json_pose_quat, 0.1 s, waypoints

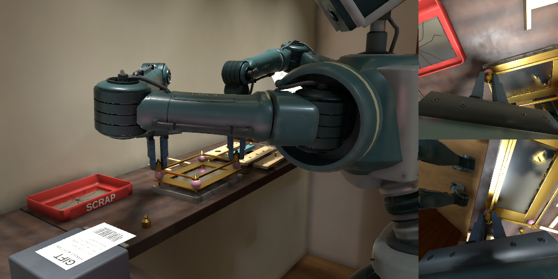R 351 17 922, 1 0 -100, 87 49 1, 17. L 460 193 923, 1 0 -100, -47 -88 0, 17. Base. Camera -194 821 1191, 60 -76 -23, -79 -62 -2
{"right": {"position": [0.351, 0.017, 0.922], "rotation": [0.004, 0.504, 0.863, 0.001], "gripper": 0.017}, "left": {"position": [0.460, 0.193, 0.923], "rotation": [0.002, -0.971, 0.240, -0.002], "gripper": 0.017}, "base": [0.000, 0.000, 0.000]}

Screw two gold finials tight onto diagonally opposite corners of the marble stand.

{"right": {"position": [0.349, 0.016, 0.921], "rotation": [0.004, 0.507, 0.862, 0.001], "gripper": 0.000}, "left": {"position": [0.459, 0.192, 0.922], "rotation": [0.004, -0.970, 0.242, -0.001], "gripper": 0.000}}
